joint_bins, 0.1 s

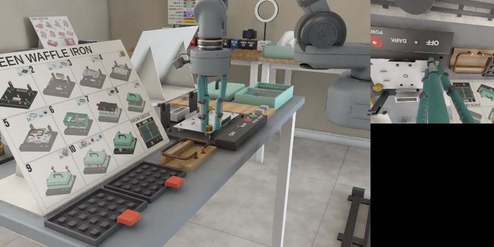R joints -24 5 21 136 -7 27 145, 447 150 48, -1 0 -100, -73 68 0, 29. Torso joints 711. Base. Camera 43 1014 355, 46 -83 -31, -88 -48 0

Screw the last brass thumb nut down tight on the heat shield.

133 119 127 130 130 126 93 59 128 128 128 128
